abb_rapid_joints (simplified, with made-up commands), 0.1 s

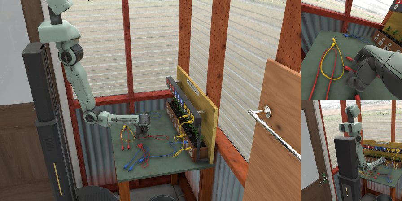R joints 23 6 88 41 -106 -70, 446 -12 30, -30 17 -94, 48 88 0, 11, tips 22 35 129, 24 78 130, 8 52 90, -13 48 79. Torso joints 785. Base. Camera 235 -1622 1121, 17 88 -45, 98 -20 -2
MoveAbsJ [23.1,6.3,88.2,40.8,-105.7,-70.3], v10, fine, tool0;
g_MoveTo 11.0;
Set_thumb [22.2,34.9,128.5];
Set_index [23.7,77.9,130.4];
Set_middle [8.1,52.2,89.6];
Set_ring [-13.4,48.4,79.5];
Set_torso [785.1];
Set_base [0.0,0.0,0.0];

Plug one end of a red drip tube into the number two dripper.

MoveAbsJ [22.0,5.6,87.2,40.7,-103.3,-70.1], v100, fine, tool0;
g_MoveTo 11.1;
Set_thumb [22.3,34.6,129.1];
Set_index [23.4,78.6,130.5];
Set_middle [8.1,52.3,89.7];
Set_ring [-13.4,48.4,79.6];
Set_base [0.1,0.0,0.0];
